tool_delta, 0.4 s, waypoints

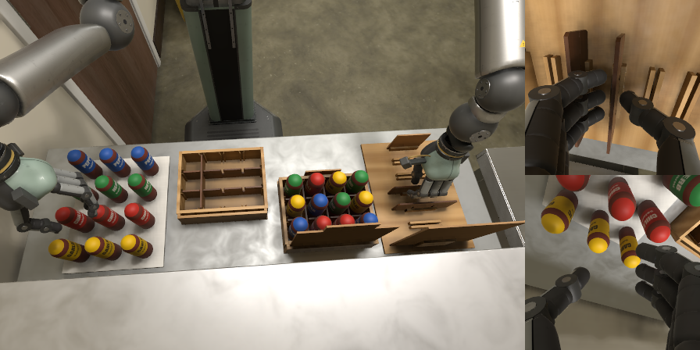R -355 556 154, 19 96 -21, 75 -1 66, 48, tips 0 -33 145, 23 32 146, 0 32 146, -23 32 146. L 403 708 275, 1 99 -17, -6 17 98, 14, tips 0 17 145, 23 -15 147, 0 -15 147, -23 -15 147. Base. Camera 769, 1 92 39, 100 -1 0

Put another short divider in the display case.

R500500500500500500501t500500500i500500500m500500500r500500500 L502499502501501500499t500500500i500500500m500500500r500500500 B500499500
